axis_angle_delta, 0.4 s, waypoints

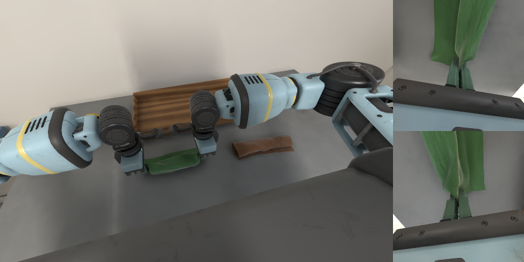R 406 -102 39, -5 1 -100, 100 1 -5, 4. L 403 100 39, -5 0 -100, -100 0 5, 3. Base. Head -14 52. Camera 160 -19 500, 60 -15 -78, -25 -97 0

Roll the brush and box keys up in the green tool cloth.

right position: -2.8 0.0 2.8; rotation: 0.01 1.00 0.00 7.9; gripper: 0.4
left position: -2.7 0.0 2.9; rotation: 0.02 1.00 -0.04 8.1; gripper: 0.3
base: 0.0 0.0 0.0
